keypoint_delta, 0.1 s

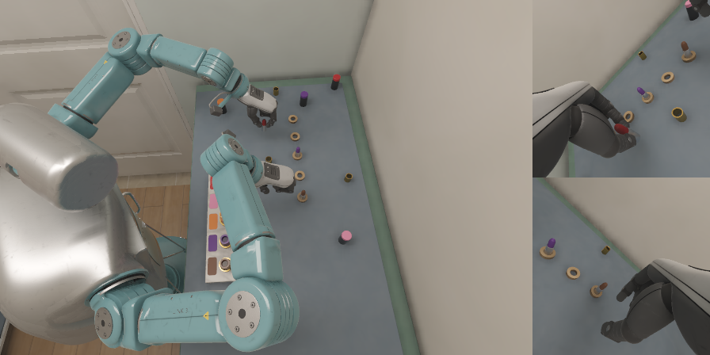R 8 678 293, 0 100 -1, 100 0 2, 23, tips 15 20 125, 16 73 126, 6 44 74. L -27 690 508, 1 100 0, -100 1 2, 1, tips 15 -35 124, 17 -59 125, 7 -44 64. Base. Camera 799, -3 90 44, 100 3 0

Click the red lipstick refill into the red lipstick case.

R551507518506500501497500505t500500500i500500500m500500500 L461495464503500499493500498t501486495i501514495m500500499 B500500500
